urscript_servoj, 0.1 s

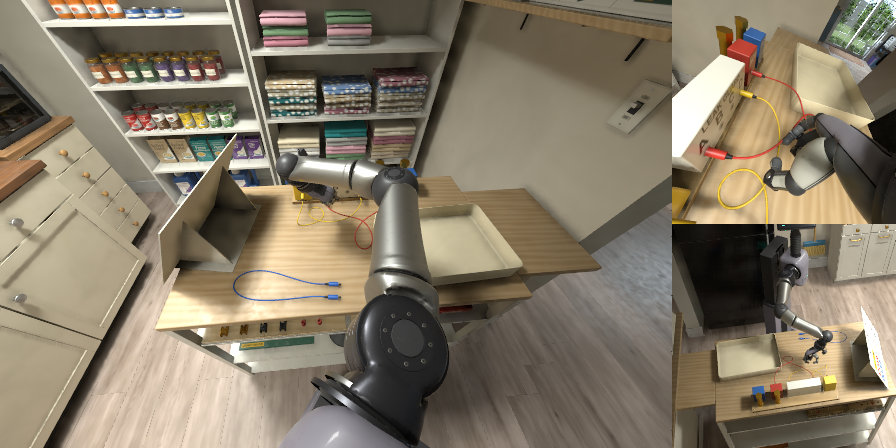R joints 100 74 69 79 70 102 -3, 419 -530 953, 27 -33 -90, -94 -28 -18, 12, tips 14 22 91, 14 57 92, 6 37 62, -9 34 55. Torso joints 802. Base. Head -58 49. Camera 91 -69 1472, 34 -56 -75, -85 -52 0
servoj([1.7373, 1.2994, 1.1983, 1.3829, 1.2181, 1.7780, -0.0572])
rq_move(216)
set_thumb([0.014, 0.022, 0.091])
set_index([0.014, 0.057, 0.092])
set_middle([0.006, 0.037, 0.062])
set_ring([-0.009, 0.034, 0.055])
set_torso([0.802])
set_base([0.000, 0.000, 0.0000])
set_head([-1.0197, 0.8522])

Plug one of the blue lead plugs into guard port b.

servoj([1.7658, 1.3714, 1.2373, 1.4999, 1.3214, 1.8356, 0.1671])
set_thumb([0.014, 0.021, 0.091])
set_base([0.000, 0.000, -0.0002])
